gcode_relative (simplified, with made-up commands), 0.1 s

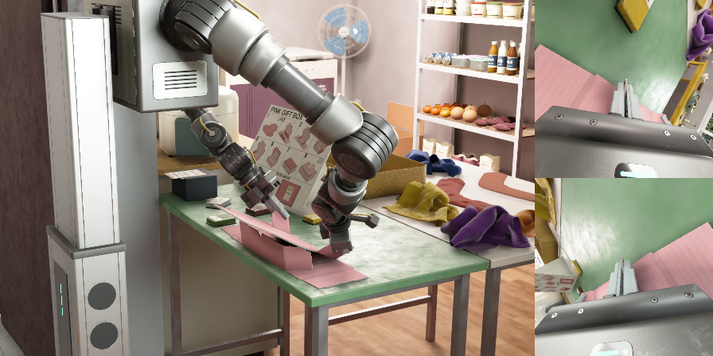R 491 -120 49, 50 45 -74, -33 -69 -65, 2. L 493 185 48, 49 -46 -74, 33 -68 65, 2. Base. Camera -597 -1702 707, 47 85 -24, 88 -48 0

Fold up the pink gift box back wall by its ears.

T1 G91 G1 X2.3 Y-1.9 Z-1.9 A3.5 B5.0 C-2.3 S0.0
T2 G91 G1 X2.0 Y2.0 Z-1.9 A-3.6 B5.2 C2.3 S0.2
